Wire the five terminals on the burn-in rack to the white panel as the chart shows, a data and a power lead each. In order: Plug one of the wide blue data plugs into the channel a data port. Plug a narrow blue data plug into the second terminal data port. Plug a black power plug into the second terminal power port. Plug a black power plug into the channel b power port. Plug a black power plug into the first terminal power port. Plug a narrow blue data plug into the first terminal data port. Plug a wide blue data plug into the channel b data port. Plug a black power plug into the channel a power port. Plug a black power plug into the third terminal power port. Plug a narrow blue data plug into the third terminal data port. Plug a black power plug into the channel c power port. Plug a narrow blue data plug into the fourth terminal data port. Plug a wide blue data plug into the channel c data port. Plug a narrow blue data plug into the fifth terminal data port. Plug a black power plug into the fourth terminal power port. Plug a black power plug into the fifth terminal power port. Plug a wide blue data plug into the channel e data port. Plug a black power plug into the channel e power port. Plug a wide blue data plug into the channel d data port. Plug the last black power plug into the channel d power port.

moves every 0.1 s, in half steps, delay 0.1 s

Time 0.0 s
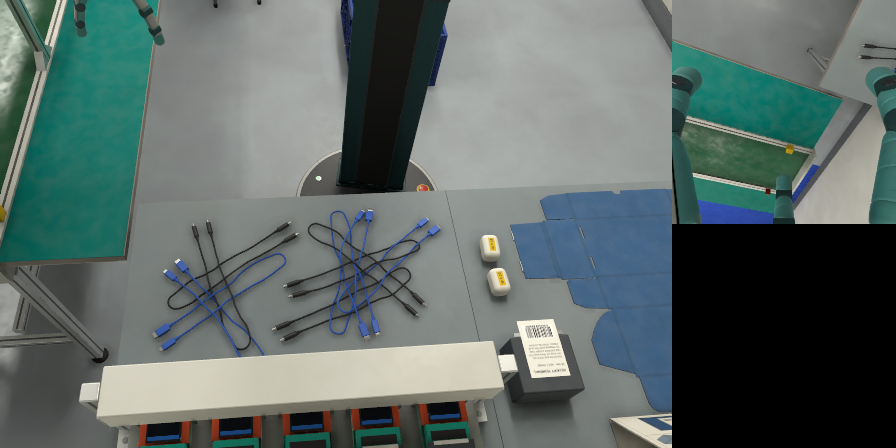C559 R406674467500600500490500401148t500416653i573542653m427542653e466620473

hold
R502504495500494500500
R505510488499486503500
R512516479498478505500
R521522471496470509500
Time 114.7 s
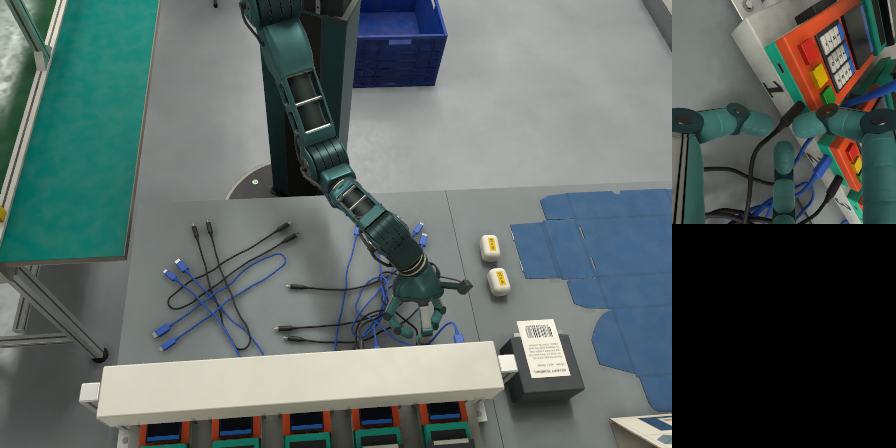C559 R550756342509571430418465454026t500478637i518510636m482511636e502730429

R498476516i504502501
Ri501500501
Ri498499500
R502500500
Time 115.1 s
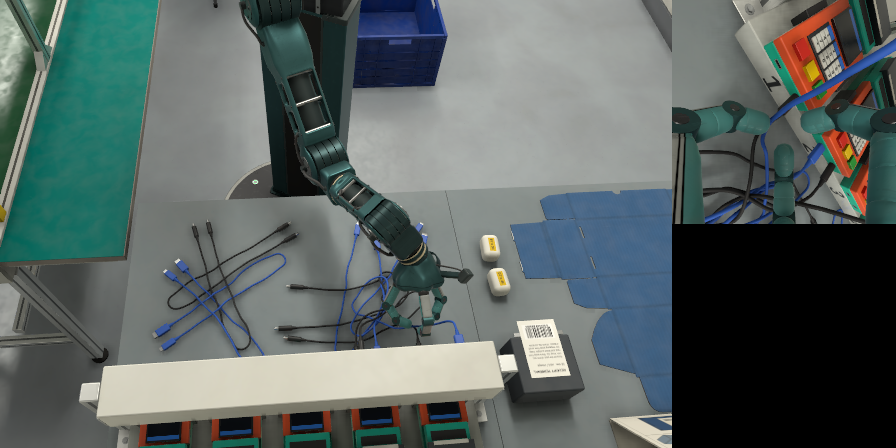C559 R550753344509571430418465454029t500478637i521512637m481511636e502731430

R501496504
R499476520
R496456538
R494438554
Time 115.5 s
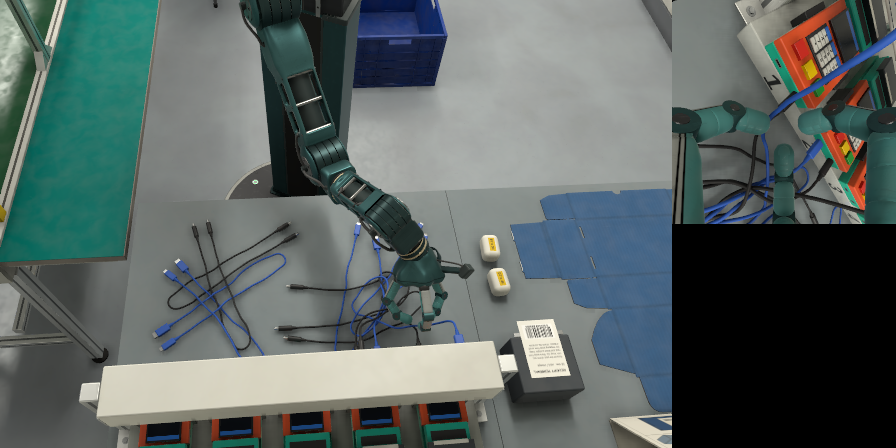C559 R550748348509571430418465454028t500478637i519511636m481511636e503732431

R493430560
R494432556
R495446546
R498468528
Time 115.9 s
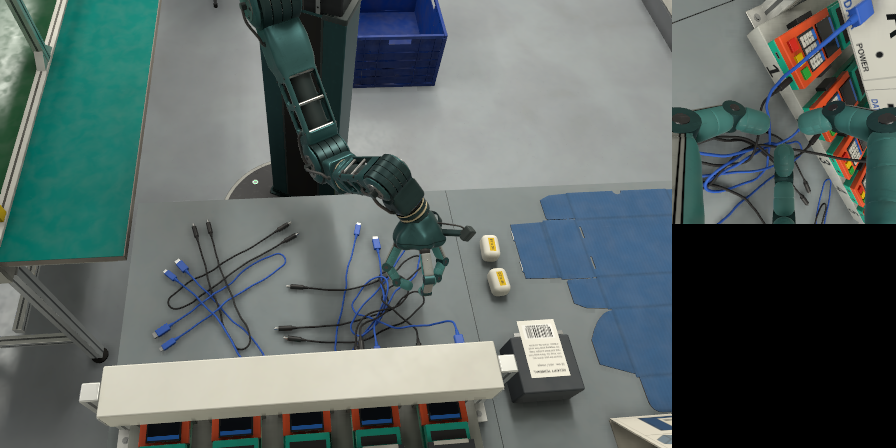C559 R549734360509571430418465454028t500478637i519511636m481511636e505732433

hold
hold
hold
R500494500
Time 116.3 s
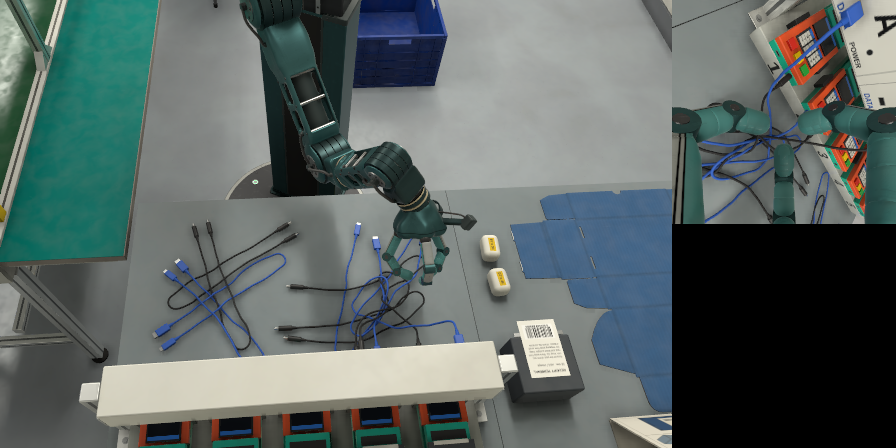C559 R549733361509571430418465454028t500478637i519511636m481511636e505732433

R500482500e502482498
R500466500e502466500
R500452500e502454498
R500446500e503450494
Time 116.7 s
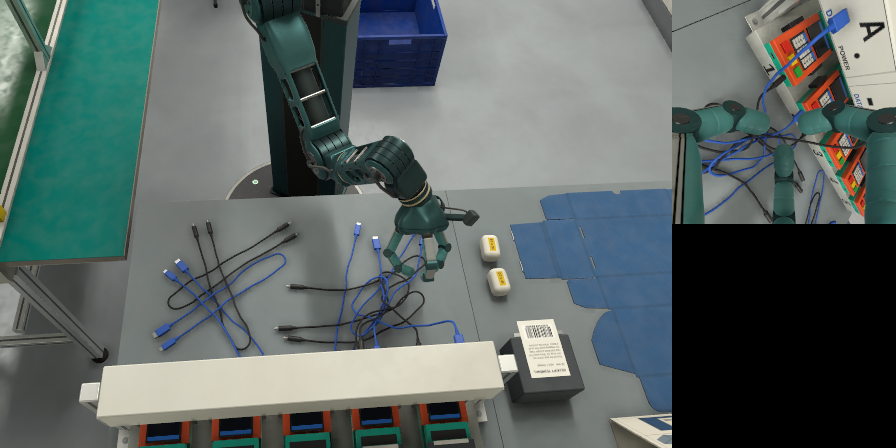C559 R549726361509571430418465454028t500478637i519511636m481511636e505726433

R500452500e503454496
R500460500e500458500
R500462500e500460502
R500468500e497462504
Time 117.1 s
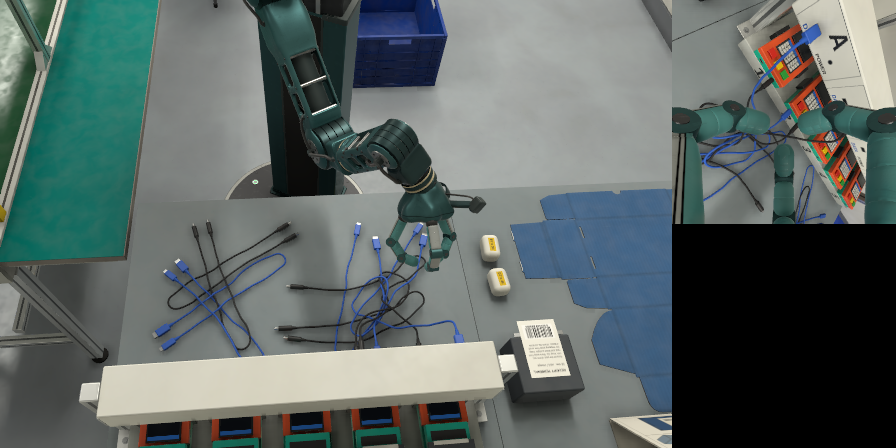C559 R549716361509571430418465454028t500478637i519511636m481511636e506716432

R500484502e497476506
hold
R500500500
hold
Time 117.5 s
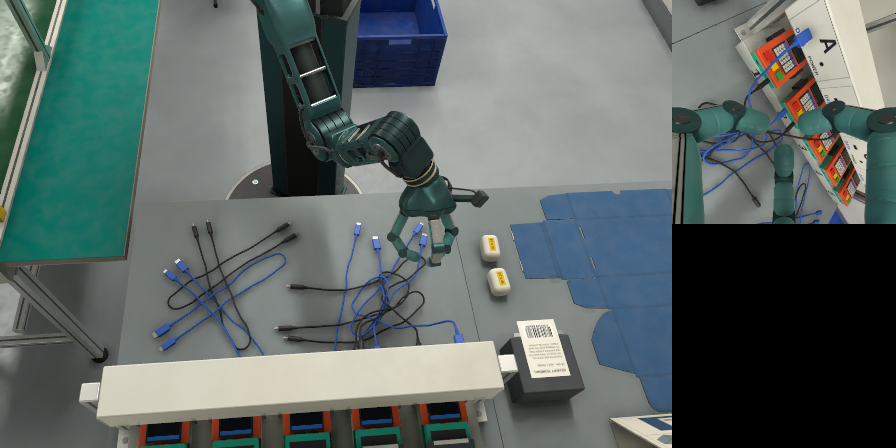C559 R549715361509571430418465454028t500478637i519511636m481511636e505714433

hold
R499514518t500498500i502501500m498501500
R498530540502498498500t500493500i507504500m493504500
R497546560511494494500t500488502i511506504m489506504
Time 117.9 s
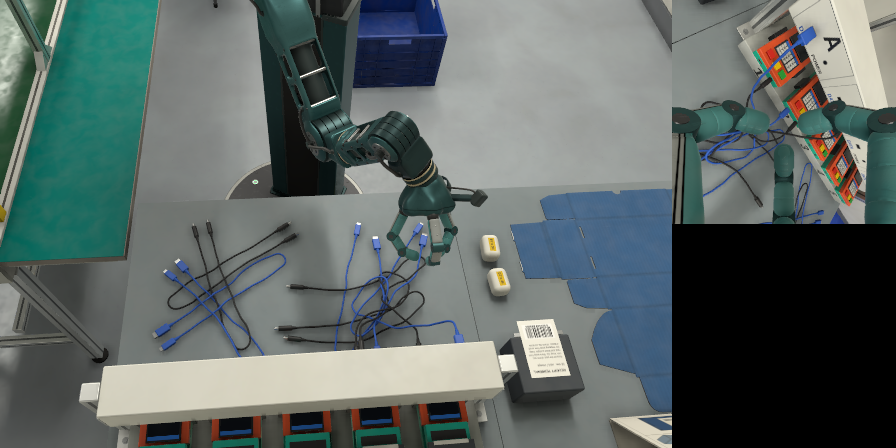C559 R549718365509572431419466453032t500475637i521512636m479512636e504717436

R498556570518490487500t500487508i514508511m486508511
R496556566525490483500t500490509i510506510
R497552560529490482500
R498546554531490484500
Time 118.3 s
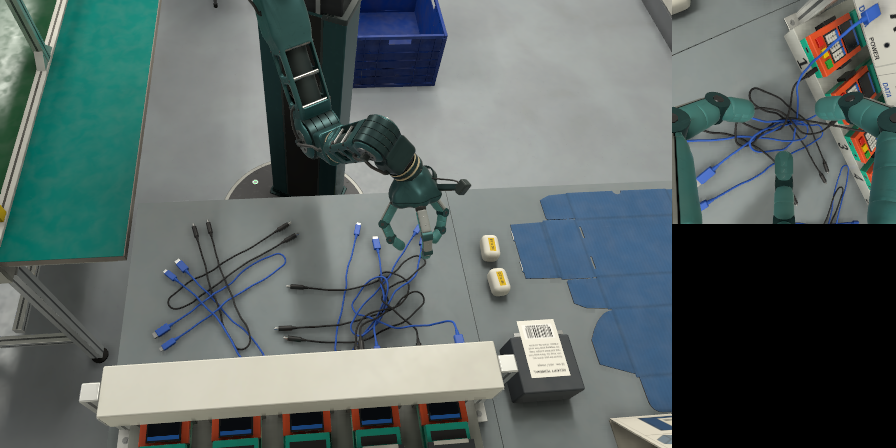C559 R549729380523580445419484443063t500462646i535520647m465520647e497725444

R499542550532490487500
R497538546534492487500
R498538542534492487500
R498536538534494489500
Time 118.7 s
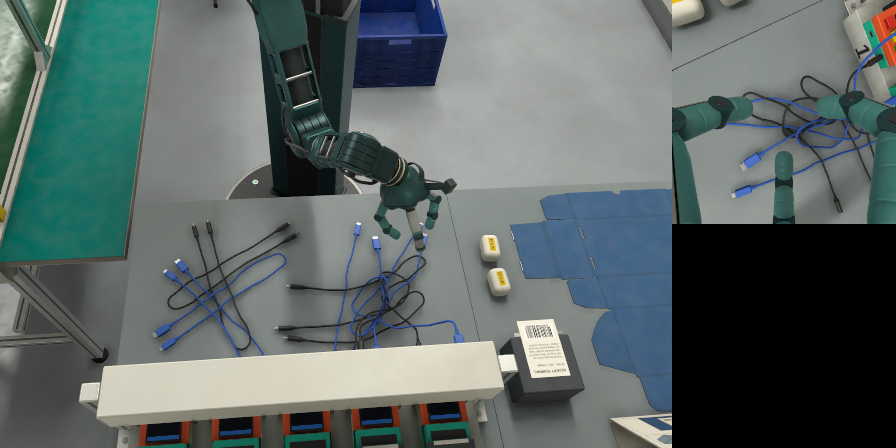C559 R549738390534588467423506437063t500461646i535520647m465520647e492728446

R498534538534494491500t500498501
R499532536534494491500
R501532536534494491500
R499532536535496493500
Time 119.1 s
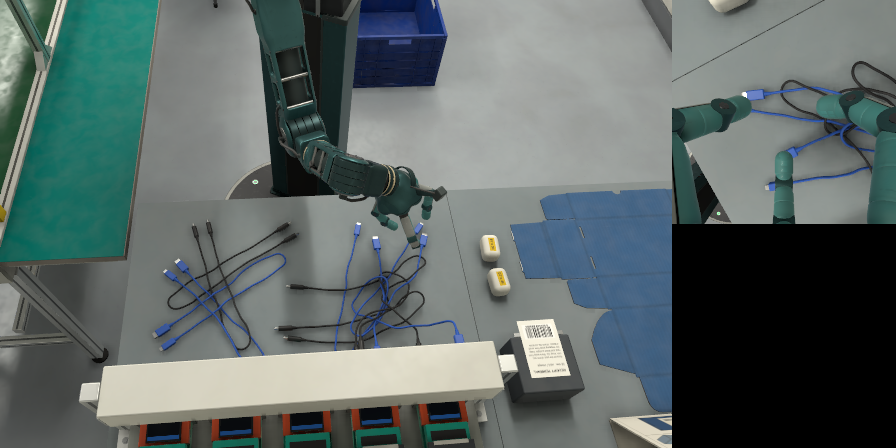C559 R549746399542591491427528438064t500460647i535520647m465520647e489729447

R499532534535496495500
R499532534535496497500
R499534532535498497500
R500532528533498499500
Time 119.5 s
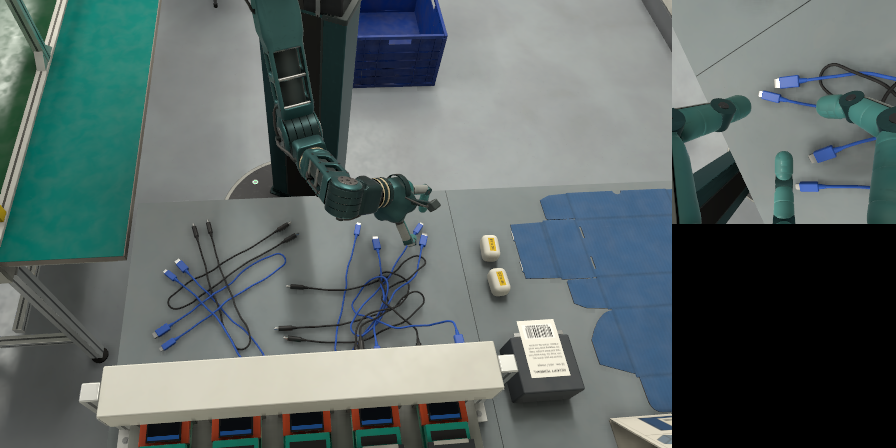C559 R549753407544588516429545446064t500460647i535520647m465520647e488729448

R501530522528498500500
R503526507518498501500
R503524494510500501500
R501514492
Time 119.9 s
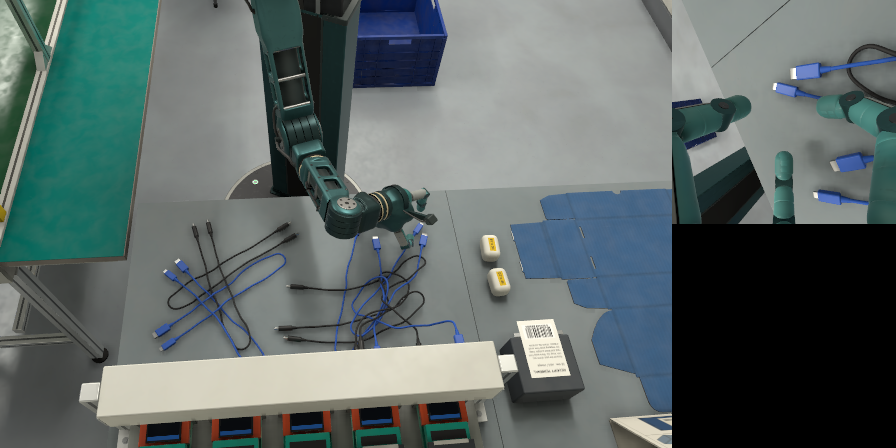C559 R549758410544585529429553453064t500460647i535520647m465520647e488728446

hold
hold
R500498500500500500500
hold
R502500500502498500500
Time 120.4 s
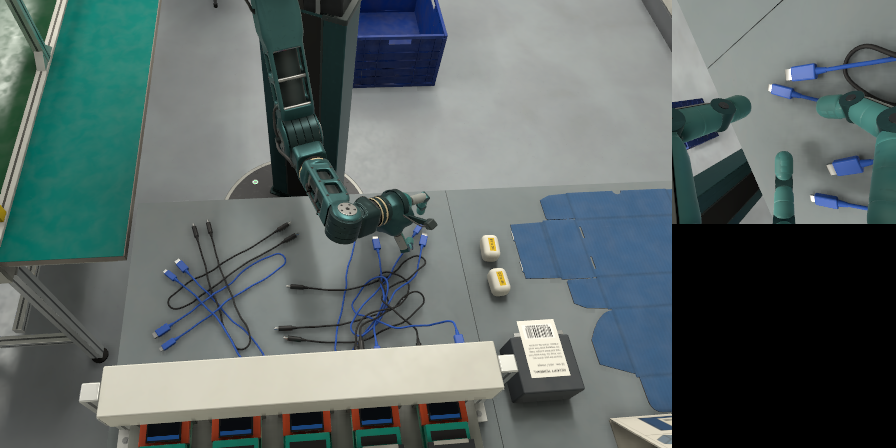C559 R549759409544585530429553453064t500460647i535520647m465520647e489728445

R511502508507492505500
R520504515513486510500
R524506518516482513500
R522510517516484513500
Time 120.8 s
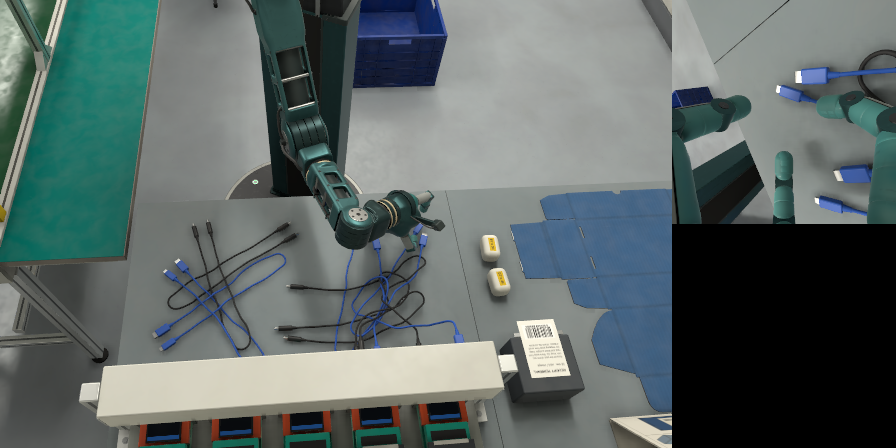C559 R553760412536584540431553451064t500460647i535520647m465520647e493724441

R512520512511490510500
R506528503
R509520493
R516508488
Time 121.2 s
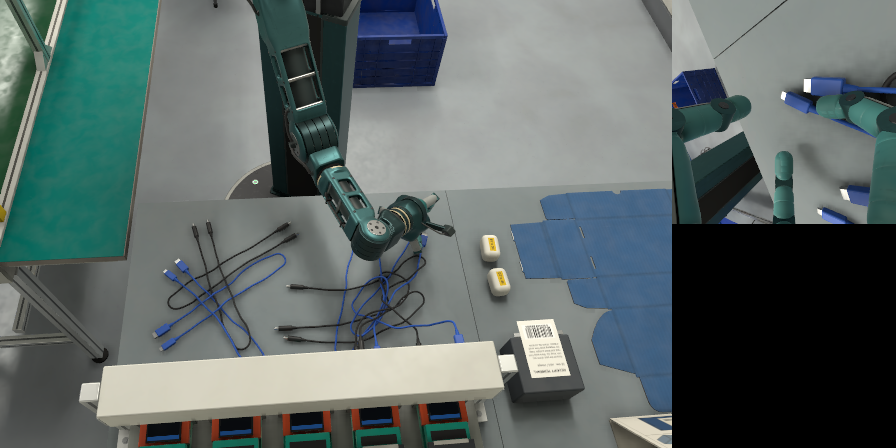C559 R555764413530583546431552451063t500460647i533519647m465520647e497721437

R522502487
R524502485i503502501
R525500483
R520500485
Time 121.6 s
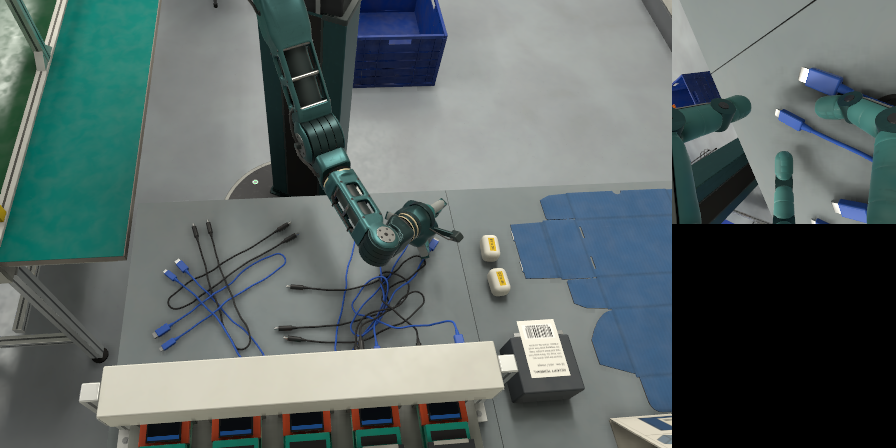C559 R560765410530584546431552451064t500459647i535520647m465520647e500716433

R511498492
Ri500500499
hold
R500500500
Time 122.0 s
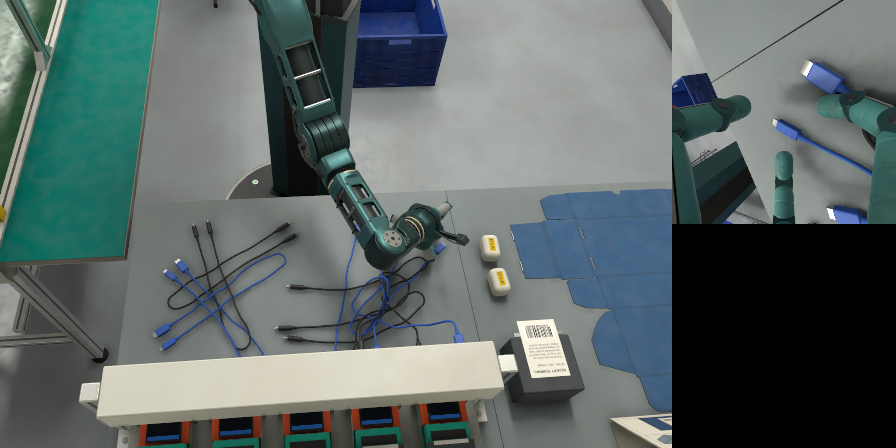C559 R561764409530584546431552451065t500459647i535520647m465520647e501714432

hold
R500500500t500503497i497498496m503498496
R498502502498496498500t500507492i492496490m508496489
R493502503497494495500t500512490i489494491m510494490
R493502503495492493500i490494494m510495494
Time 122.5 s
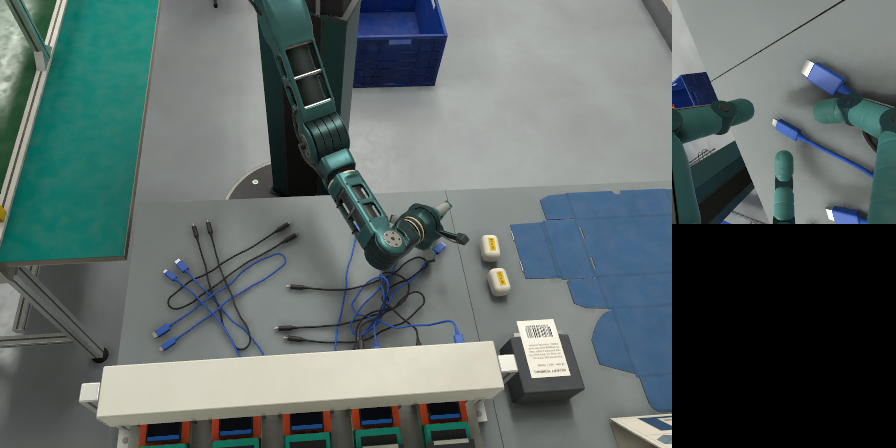C559 R561765409531584545433553448048t500467640i528516638m472516638e501714432

R493504503495492493500t500506496i491495498m509495498
R493504503495492495500i495497500m505497500
R493504503495492495500t500503500i495497500m505497500
R493502503495492495500t500505500i496498500m504498500
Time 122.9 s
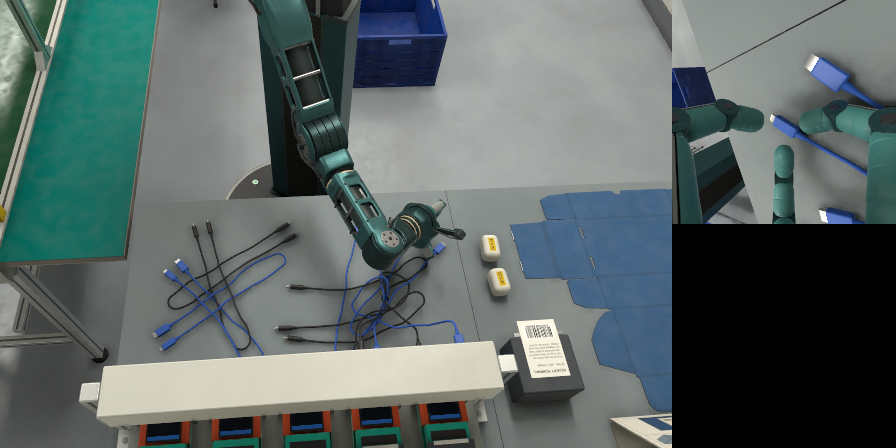C559 R560766410531584544437553443033t500473636i520512637m480512637e501715432

R493502503495492495500t500506500
R493504503495494493500t500505500
R494504501495494493500t500504500
R491504503495492495500t500501499i497498498m503498498
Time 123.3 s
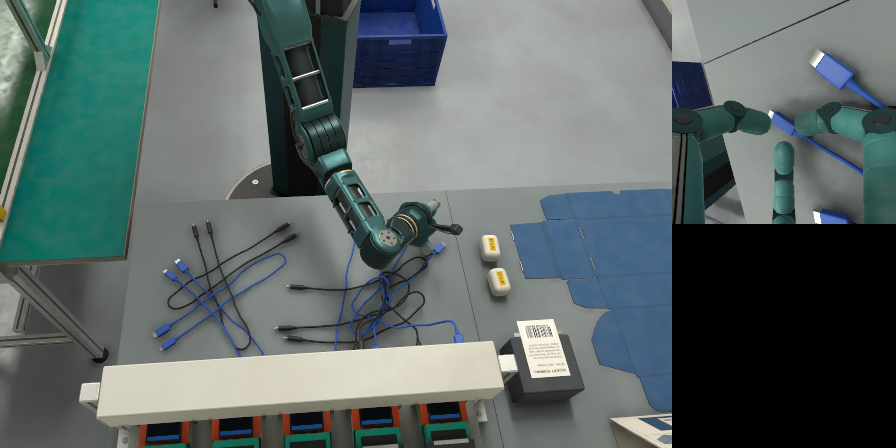C559 R558766411533584542444554437023t500480637i517510637m483510637e500716433

R493504503497492495500t500501500i499500500m501500500
R496512501498496498500t500501500
R498520500i501501501
R500520500
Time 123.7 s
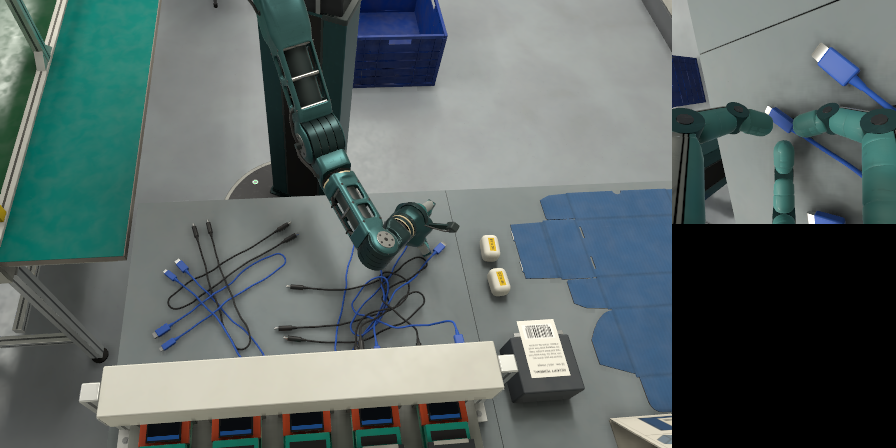C559 R557769411533585542447553434020t500481637i516509636m484509636e500716433

R500516500
hold
hold
Rt500503500i498499500m502499500
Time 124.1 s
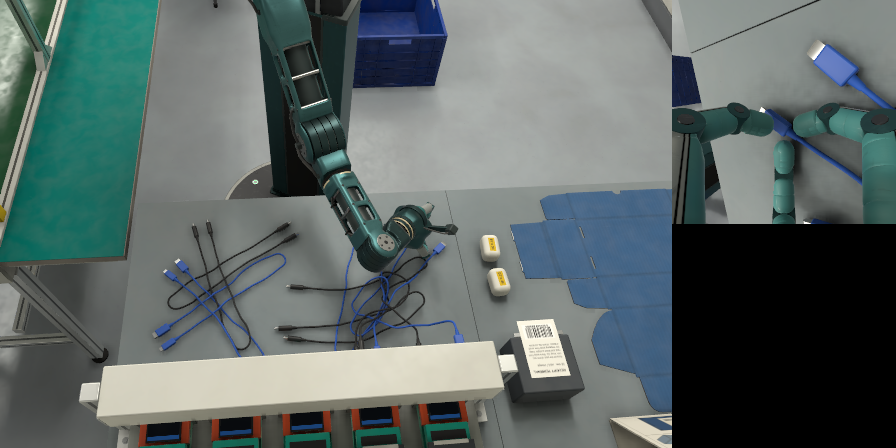C559 R557770411533585541447553434020t500481637i516509636m484509636e500716433

Rt500505500i496498500m504498500
Rt500505500
Rt500505500i496498500m504498500
Rt500504500i496498500m504498500
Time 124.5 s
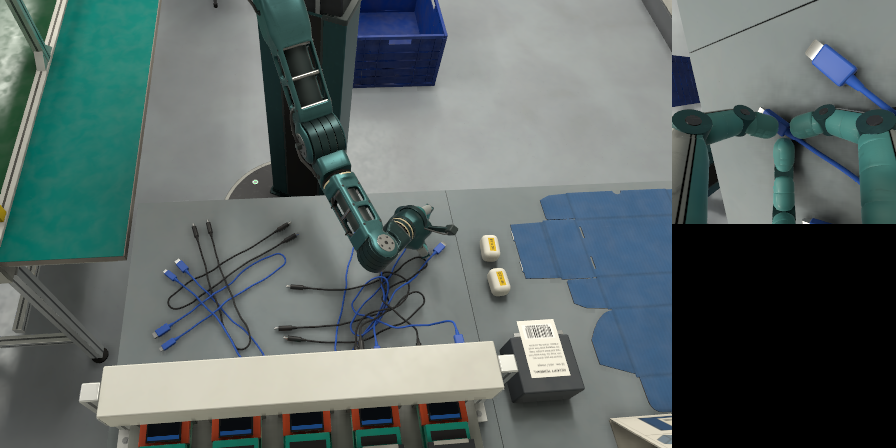C559 R557770411533585541447553434012t500486637i513507636m487507636e500716433

Rt500504500i496498500
Rt500504500i496498500m501499500
Rt500505500i501500500m499501500
Rt500505500
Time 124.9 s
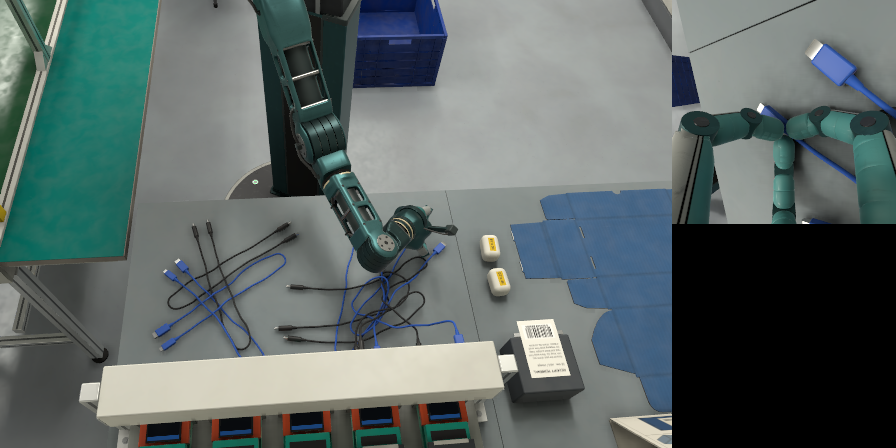C559 R557770411533585541447553434005t500492637i510506637m489506636e500716433

Rt500500499i498499498m502499499
Rt500501498i494497497m505497498
Rm505497497
Rt500502499i494496497m506497497
